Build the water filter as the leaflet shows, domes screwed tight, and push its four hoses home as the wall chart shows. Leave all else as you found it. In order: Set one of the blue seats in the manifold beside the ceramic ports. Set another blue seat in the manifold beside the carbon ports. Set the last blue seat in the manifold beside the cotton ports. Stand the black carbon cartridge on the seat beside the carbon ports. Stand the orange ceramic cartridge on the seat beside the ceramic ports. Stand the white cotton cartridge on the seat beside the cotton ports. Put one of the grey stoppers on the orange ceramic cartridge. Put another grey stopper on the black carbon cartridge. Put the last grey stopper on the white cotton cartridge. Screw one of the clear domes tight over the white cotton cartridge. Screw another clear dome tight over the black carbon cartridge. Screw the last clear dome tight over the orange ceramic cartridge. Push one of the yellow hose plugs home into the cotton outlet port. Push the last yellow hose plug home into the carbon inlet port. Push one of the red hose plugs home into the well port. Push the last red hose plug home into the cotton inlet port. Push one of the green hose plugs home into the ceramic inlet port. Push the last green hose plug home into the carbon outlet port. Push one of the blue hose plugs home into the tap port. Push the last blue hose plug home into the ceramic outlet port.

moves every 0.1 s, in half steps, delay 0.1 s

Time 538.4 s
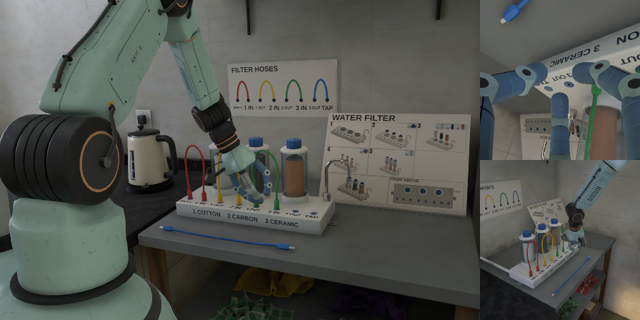C516 R509601500546588494492511599027t500478646i518511646m481511647e464479452

R513530464446442496500
R513536467444442498500
R514544470443442500500
R514552474443444502500
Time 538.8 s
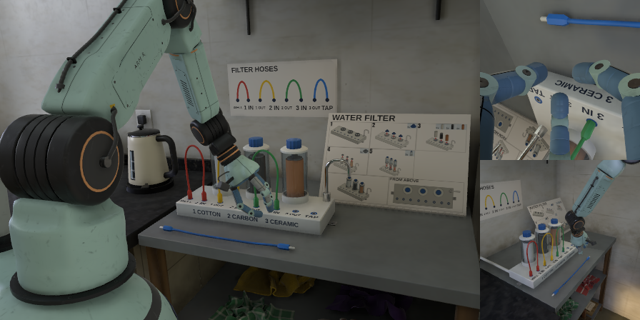C516 R512608492554582481453548574027t500478646i518511646m481511647e465486458

R515554478449452503500
R512550484459464502500
R510534489473478502500
R503516496488490500500
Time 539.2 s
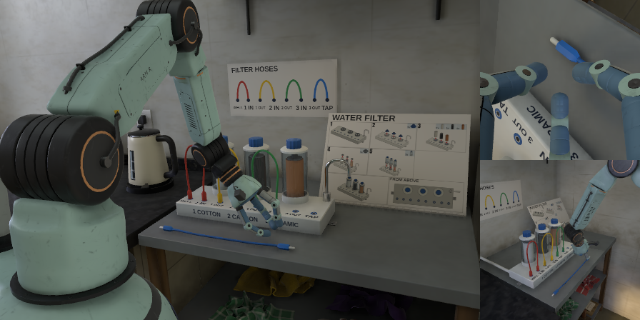C516 R516618488560575472434566535027t500478646i518511646m481511647e467497464

hold
hold
hold
R512504488
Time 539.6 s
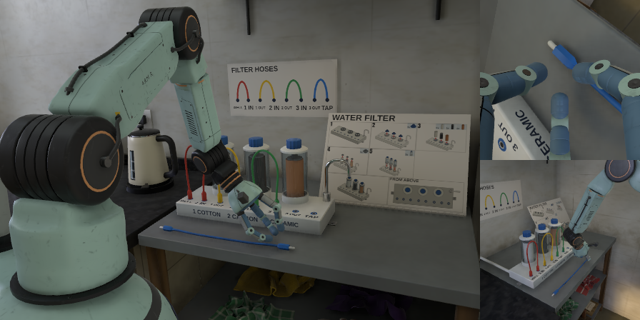C516 R516619487561574471433567532027t500478646i518511646m481511647e466497464

R522508475
R522516477
R514524488
R509528495
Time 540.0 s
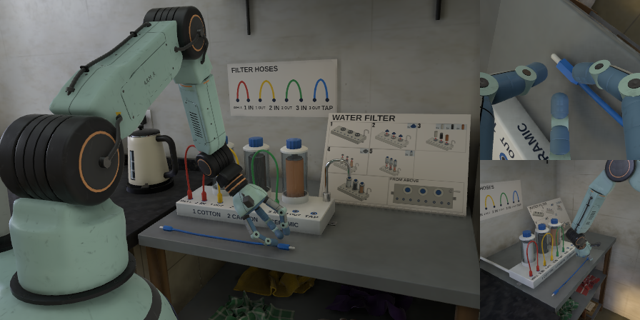C516 R519621484561574471433567532027t500478646i518511646m481511647e469498463

R504526499
R502516498
Ri500502501
Ri501504502m500505501
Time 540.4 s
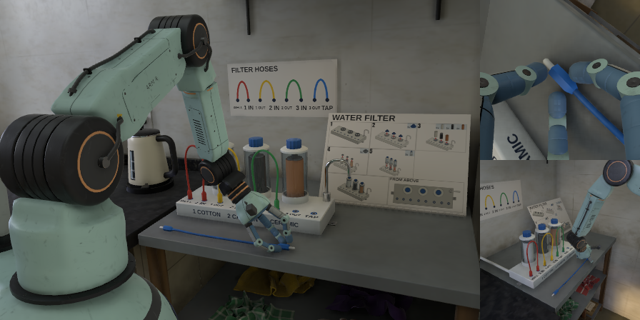C516 R520625483561574471433567532024t500478646i517507645m482507646e470501465

hold
Rt500504500i498502502m504503501
Rm504502501
Rt500504500i497501501m504501501
Rt500504500i497501501m504501501
